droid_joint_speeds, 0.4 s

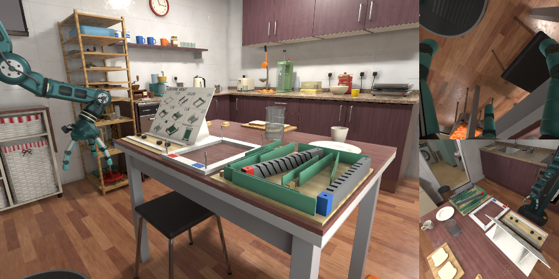R joints 5 7 67 -4 -114 -6, 328 -30 19, 0 0 -100, 100 0 0, 148, tips 0 -84 153, 73 42 153, -73 42 153. Torso joints 835. Base. Camera 44 -956 322, 69 68 -26, 70 -72 -2

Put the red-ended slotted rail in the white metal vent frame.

[0.00, 0.01, -0.01, 0.00, 0.00, 0.00, 0.00, 0.000, 0.000, 0.000, 0.000, 0.000, 0.000, 0.000, 0.000, 0.000, 0.000, 0.008, -0.001, -0.598]
